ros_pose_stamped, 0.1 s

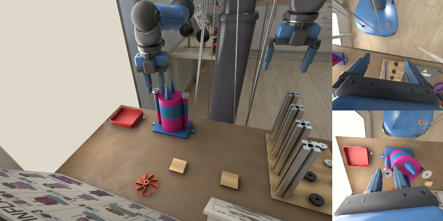R 367 -220 168, 0 0 -100, -23 97 0, 32. L 212 171 213, 0 0 -100, 0 100 0, 94. Base. Camera 830 22 462, -73 -33 -60, -36 93 -8
right_pose: {position: {x: 0.3670, y: -0.2199, z: 0.1680}, orientation: {x: 0.116, y: -0.993, z: 0.000, w: 0.001}}
right_gripper: {position: 0.0324}
left_pose: {position: {x: 0.2125, y: 0.1709, z: 0.2128}, orientation: {x: 0.000, y: -1.000, z: 0.000, w: 0.000}}
left_gripper: {position: 0.0940}
base: {forward: 0.0000, left: 0.0000, turn_left: 0.000}

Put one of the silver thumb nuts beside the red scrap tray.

right_pose: {position: {x: 0.3671, y: -0.2199, z: 0.1678}, orientation: {x: -0.106, y: -0.994, z: -0.001, w: 0.001}}
